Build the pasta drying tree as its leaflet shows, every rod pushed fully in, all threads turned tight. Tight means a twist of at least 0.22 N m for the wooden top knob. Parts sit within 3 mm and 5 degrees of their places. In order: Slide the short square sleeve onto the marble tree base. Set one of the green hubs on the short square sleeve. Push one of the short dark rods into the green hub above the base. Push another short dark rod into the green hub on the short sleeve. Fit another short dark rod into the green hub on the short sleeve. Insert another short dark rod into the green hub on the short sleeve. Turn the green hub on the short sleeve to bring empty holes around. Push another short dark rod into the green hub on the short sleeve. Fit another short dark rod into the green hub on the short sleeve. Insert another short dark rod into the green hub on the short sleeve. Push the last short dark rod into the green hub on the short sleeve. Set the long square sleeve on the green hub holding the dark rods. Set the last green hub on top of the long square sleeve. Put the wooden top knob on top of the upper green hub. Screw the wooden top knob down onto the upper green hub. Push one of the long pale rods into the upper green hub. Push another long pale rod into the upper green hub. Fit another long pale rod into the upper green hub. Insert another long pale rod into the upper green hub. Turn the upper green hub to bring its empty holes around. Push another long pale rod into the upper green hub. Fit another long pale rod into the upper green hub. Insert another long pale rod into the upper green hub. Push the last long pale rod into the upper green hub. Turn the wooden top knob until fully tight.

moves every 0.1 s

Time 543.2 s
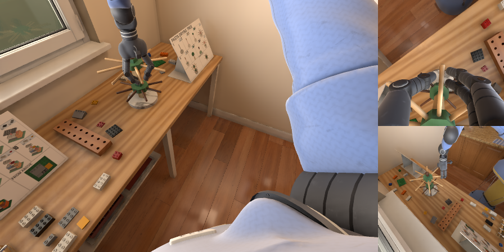C549 R442607420500600500410500457021t500478677i515520678m485521678e541490387

R502498500500499500500
R501498499500499500500
R501498499500498500500
hold
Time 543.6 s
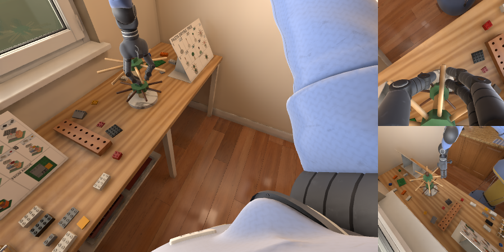C549 R443607420500600500411500455021t500478677i515520678m485521678e542490387

R499499499
R497499498500503500500
R495499497500505500500
R496498497
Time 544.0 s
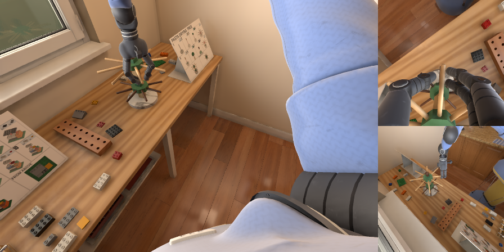C549 R442607420500600499409500458021t500478677i515520678m485521678e541490387

hold
hold
R500499498
hold
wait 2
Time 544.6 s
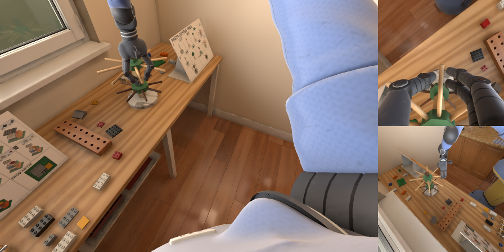C549 R442607420500600499409500458021t500478677i515520678m485521678e541490387

R501498500501499500500
R503498500501497500500
R503499500500497500500
hold
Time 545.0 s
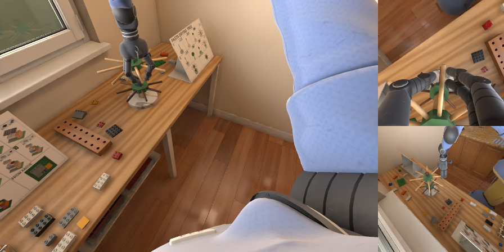C549 R443607420500600500410500456021t500478677i515520678m485521678e542490387

R501499500500499500500
hold
R500498499500499500500
hold
